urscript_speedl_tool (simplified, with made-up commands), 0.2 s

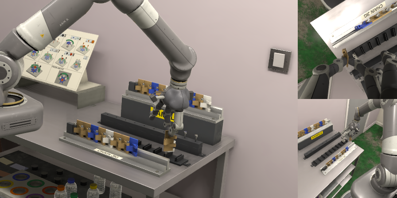R 127 626 1694, -5 99 15, -38 -16 91, 0, tips 0 -11 175, 30 104 172, 0 9 177, -30 103 173. Base. Camera 775, 2 29 96, 100 -8 0

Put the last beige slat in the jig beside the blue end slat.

speedl(in_tool([0.131, 0.028, 0.009, 0.02, -0.23, 1.56]), a=5)
rq_move(255)
set_thumb([0.000, 0.000, 0.000])
set_index([0.000, -0.010, 0.005])
set_middle([0.000, 0.000, 0.000])
set_ring([0.000, 0.000, 0.000])
set_base([0.000, 0.000, 0.00])
